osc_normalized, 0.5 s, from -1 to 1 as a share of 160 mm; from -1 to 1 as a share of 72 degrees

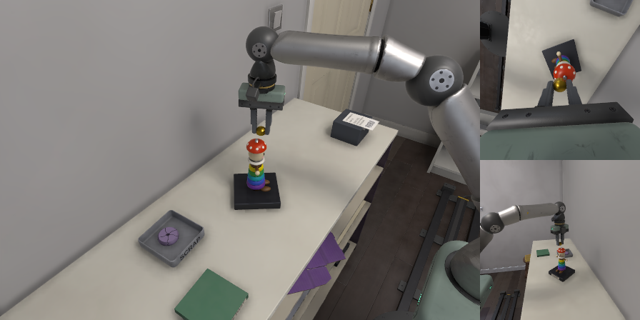R 641 98 245, 0 0 -100, 90 44 0, 25. Camera 243 680 701, 49 -60 -63, -79 -62 -2

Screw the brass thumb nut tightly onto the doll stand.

[0.053, 0.037, -0.002, 0.000, -0.002, 0.105, 0.74]
